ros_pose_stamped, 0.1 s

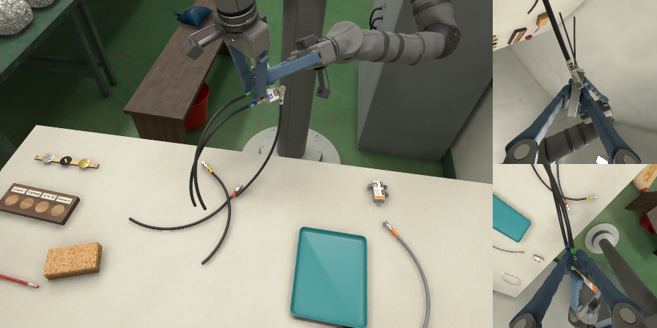R 665 -77 281, -14 12 -98, -65 -76 0, 8. L 626 -58 282, 74 -66 12, 47 65 60, 16. Camera 1228 13 753, -61 -13 -78, -16 99 -4
right_pose: {position: {x: 0.6651, y: -0.0769, z: 0.2815}, orientation: {x: -0.934, y: 0.345, z: 0.085, w: 0.033}}
right_gripper: {position: 0.0082}
left_pose: {position: {x: 0.6264, y: -0.0575, z: 0.2824}, orientation: {x: 0.419, y: 0.513, z: -0.029, w: 0.749}}
left_gripper: {position: 0.0164}

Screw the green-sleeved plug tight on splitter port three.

right_pose: {position: {x: 0.6651, y: -0.0769, z: 0.2815}, orientation: {x: -0.934, y: 0.346, z: 0.084, w: 0.032}}
right_gripper: {position: 0.0223}
left_pose: {position: {x: 0.6267, y: -0.0573, z: 0.2830}, orientation: {x: 0.418, y: 0.513, z: -0.027, w: 0.749}}
left_gripper: {position: 0.0002}
